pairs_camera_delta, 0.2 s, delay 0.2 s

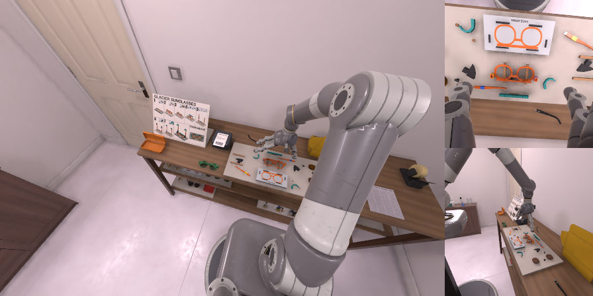R 318 26 872, 0 61 79, -97 -21 16, 152, tips 0 -93 176, 30 124 157, 0 90 178, -30 124 157. Base. Camera 869, 0 -61 -80

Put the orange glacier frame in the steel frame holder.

position x=+6 y=+5 z=+14 rotation rx=+0.6 ry=+0.1 rz=-0.1 thumb thumb_x=+0 thumb_y=+0 thumb_z=+0 index index_x=+0 index_y=+0 index_z=+0 middle middle_x=+0 middle_y=+0 middle_z=+0 ring ring_x=+0 ring_y=+0 ring_z=+0 | base forward=+0 left=+0 turn_left=+0.0
